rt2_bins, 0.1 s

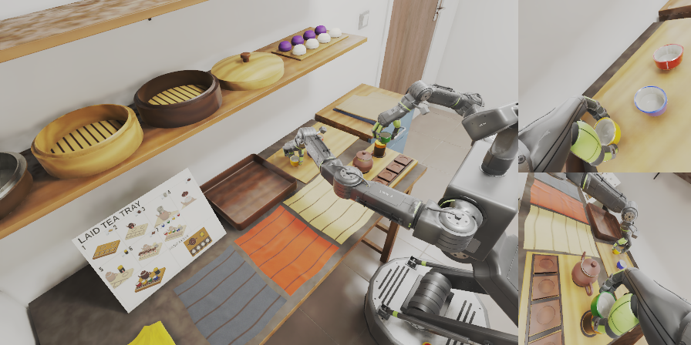R 410 -190 152, 1 1 -100, 72 69 1, 42, tips 15 17 124, 23 72 125, 6 75 125, -10 43 56, -22 42 51. L 716 44 43, -1 0 -100, -96 27 1, 43, tips 15 -16 124, 23 -74 125, 7 -75 125, -10 -42 56, -22 -41 51. Base. Camera 34 903 939, 56 -51 -66, -73 -67 -11

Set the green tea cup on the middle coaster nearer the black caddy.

0 114 132 124 128 128 137 183 128 128 128 128 128 128 128 128 128 128 128 128 128 128 128 128 128 128 128 128 128 179 128 128 128 128 128 128 128 128 128 128 128 128 128 128 128 128 128 128
